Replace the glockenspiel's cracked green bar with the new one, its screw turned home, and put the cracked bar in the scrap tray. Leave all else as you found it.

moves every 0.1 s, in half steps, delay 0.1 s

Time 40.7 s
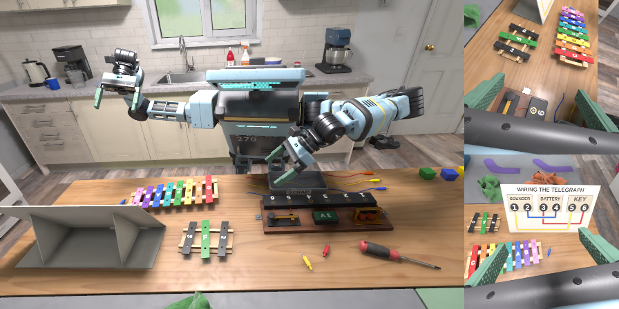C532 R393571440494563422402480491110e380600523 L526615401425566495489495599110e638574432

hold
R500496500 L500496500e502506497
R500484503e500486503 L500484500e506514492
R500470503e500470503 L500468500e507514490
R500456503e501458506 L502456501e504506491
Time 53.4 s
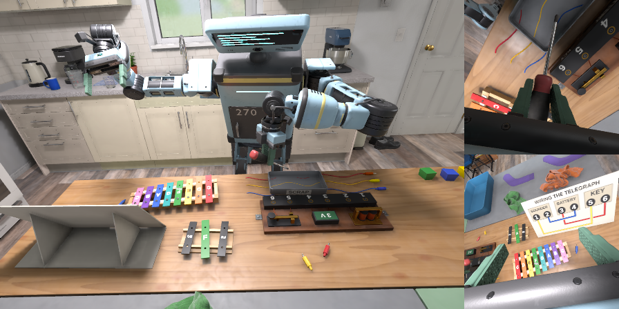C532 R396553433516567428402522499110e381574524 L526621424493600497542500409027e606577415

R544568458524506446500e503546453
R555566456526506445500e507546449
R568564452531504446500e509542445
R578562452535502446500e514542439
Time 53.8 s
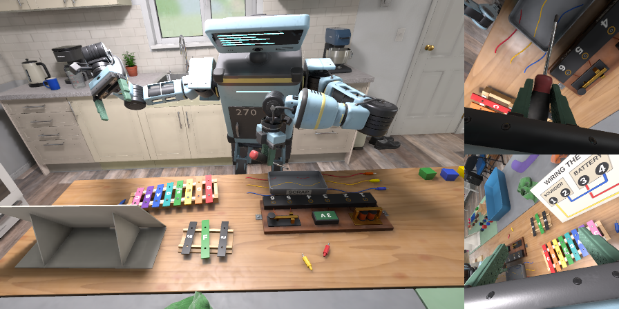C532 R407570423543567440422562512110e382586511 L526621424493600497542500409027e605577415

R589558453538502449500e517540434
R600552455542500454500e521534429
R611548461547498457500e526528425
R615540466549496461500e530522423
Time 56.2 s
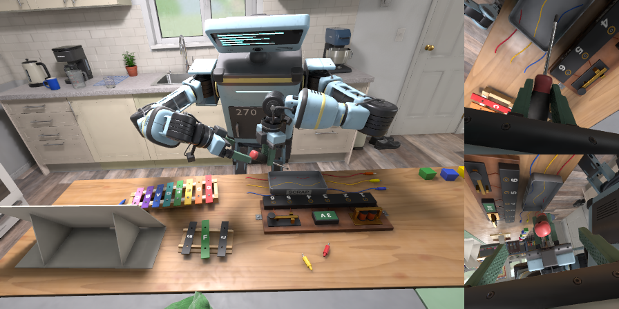C532 R503601412574558535458500591110e415588452 L526621424493600497542500409027e605577415

hold
R503504502
R510508507500500500460
R519514511500500500460
R528520515498500499460
R532524517498500499461
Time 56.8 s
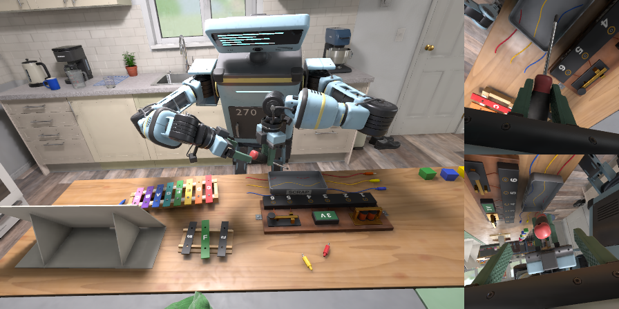C532 R505604414574558535458500591081e416590452 L526621424493600497542500409027e606577415

R533526519
R536528518
R538530519
R539530518
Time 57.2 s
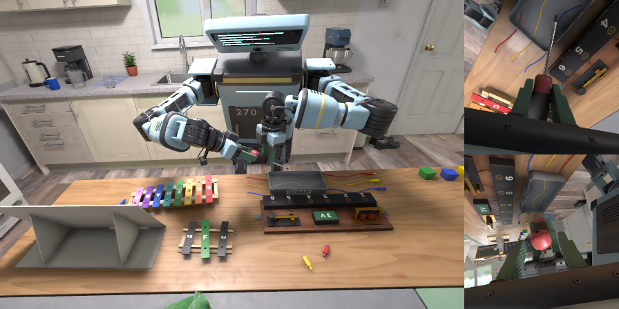C532 R512609418574557534458501591049e417592452 L526621424493600497542500409027e606577415

R537528516
R528522512
R516514509
hold
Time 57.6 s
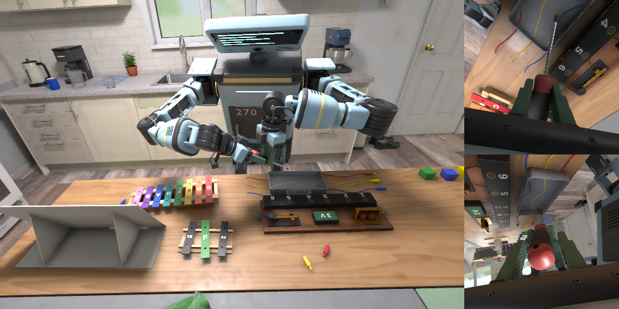C532 R520615421574557534458501591049e420596451 L526621424493600497542500409027e606577415

R502502501
R500500500500502500460
R500500500500502500460
R500500500500500500460
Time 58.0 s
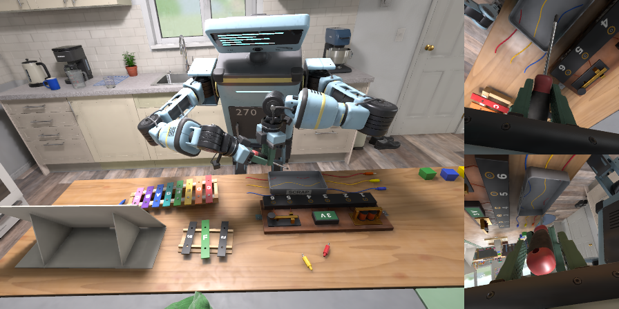C532 R521615422575557534458501591040e420596451 L526621424493600497542500409027e605577415

R499500502500498500467
hold
hold
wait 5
L501500498500500500527
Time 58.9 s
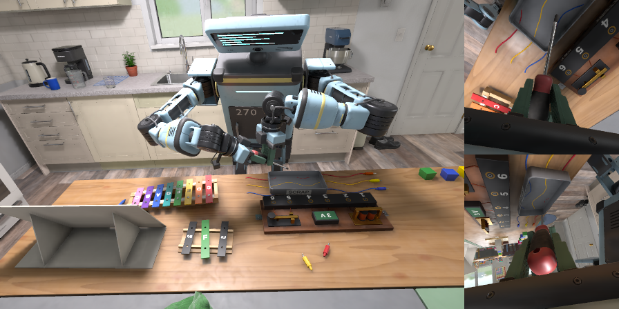C532 R521615421575557533458501591032e420596451 L526621424493600497542500409027e605577415

hold
hold
hold
hold
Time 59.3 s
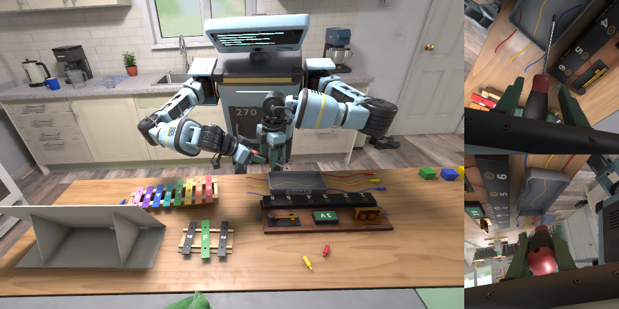C532 R521615422574558534458501591032e420596451 L526621424493600497542500409054e606577415

L500494500
L500484500
L502466501
L503448502
L505436503
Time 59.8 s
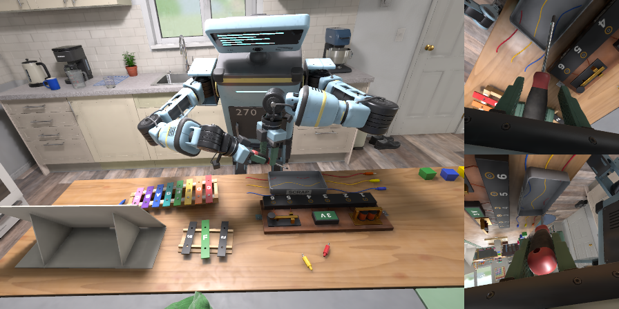C532 R521615422574558534458501591032e420596451 L526618424493600497542500409054e605575414

L505434503
L503450502e499464502
L502468501
L502484501
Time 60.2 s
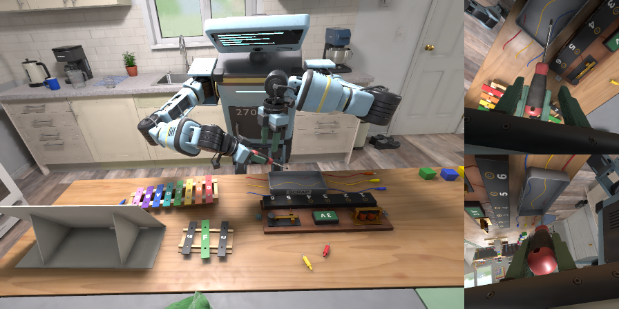C532 R521615422574558534458501591032e420596451 L527604424493600496542500409054e605566415

hold
hold
hold
B500499500
B500496499
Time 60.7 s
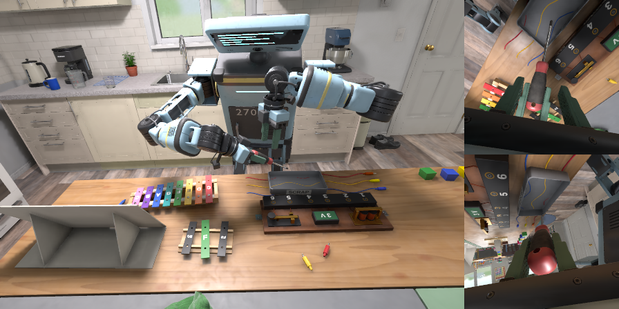C532 R521615422574558534458501591032e420596451 L527603424493600497542500409054e605566415

B500491498
B500485497
B500481497
B501477496
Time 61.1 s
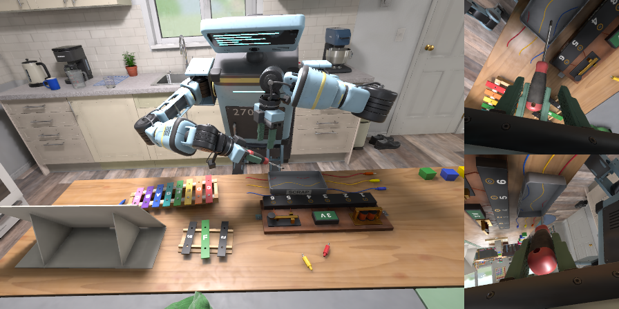C532 R514615423575558533459501591032e414596453 L521603425493600497541500409054e599566415

B501473495
B501470495
B500467495
B500465494
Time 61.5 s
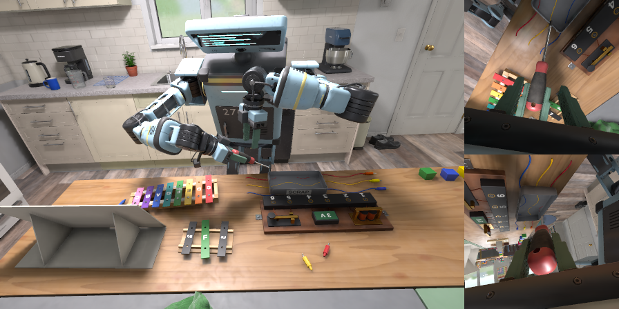C532 R500615425575558532460501592032e400596456 L507603427493600497540500408054e585566416

B500464493
B501463493
B501463494
B501463494
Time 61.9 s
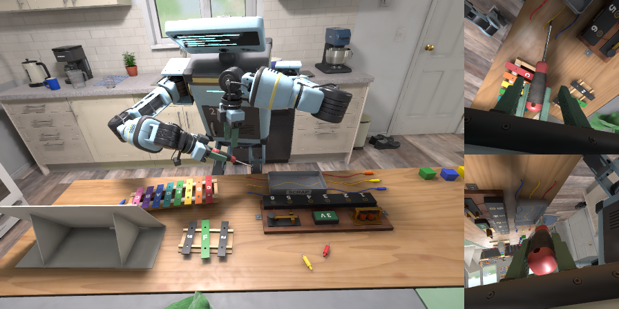C532 R482615428576558531462501592032e383596462 L489603430493600497538500408054e567566418

B500465494
B500467494
B500469494
B501471495
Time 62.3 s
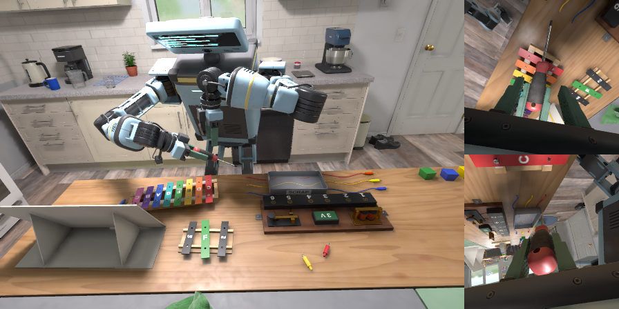C532 R466615431576558529463501593032e368596467 L473603434493600497536500407054e550566419

B501475495
R501500498 B500479496
B500484497
B500489498
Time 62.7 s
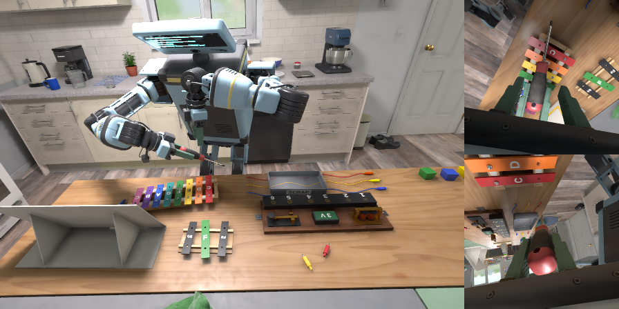C532 R455615434577557528465501594032e358596470 L462603436493600497535500406054e540566421

B500493499
hold
hold
hold
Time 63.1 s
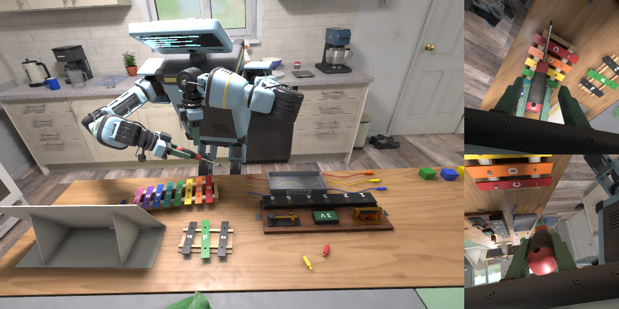C532 R453615434577557528465501594032e356596471 L460603436493600497535500406054e538566421

R495494497496498499500 L500502500499504502500
R489486492490492500500 L497506500496512502506
R480474486476482503500 L496516499489526502500
R473466483462472505500 L497526498482542505500
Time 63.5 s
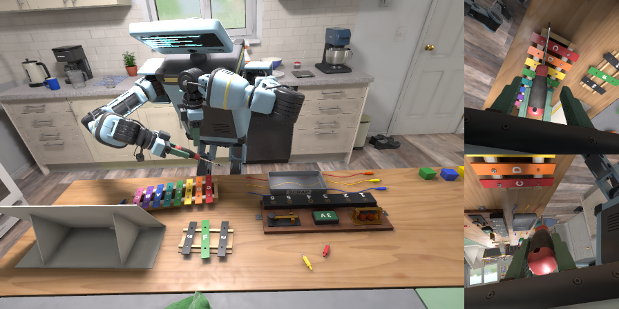C532 R451612432574561528458509590032e356594470 L460604436491599494526496403060e538567421

R450462484451462507500 L496536495475560507500
R429462489444452507500 L492544494469570505500
R420464493443446509500 L490546493464574502500
R423468492444442510500 L490546493461576500500e517516504
